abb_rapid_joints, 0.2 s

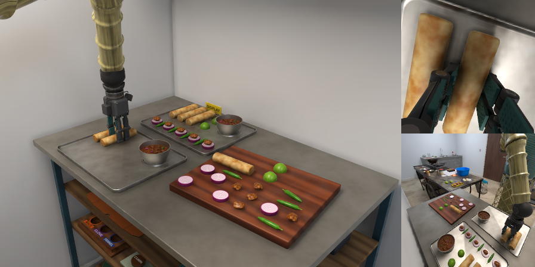R joints 106 -7 24 79 -39 -35 61, 796 54 30, 0 -1 -100, -24 -97 1, 35. Torso joints 799. Base. Camera -115 -866 639, 77 48 -43, 53 -85 0
MoveAbsJ [106.2,-6.8,23.7,78.5,-38.8,-35.2,60.6], vmax, fine, tool0;
g_MoveTo 35.3;
Set_torso [799.4];
Set_base [0.0,0.0,0.0];

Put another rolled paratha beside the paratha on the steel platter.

MoveAbsJ [105.9,-6.9,23.6,78.3,-38.8,-35.1,60.5], vmax, fine, tool0;
g_MoveTo 50.3;
Set_base [0.1,0.0,0.0];
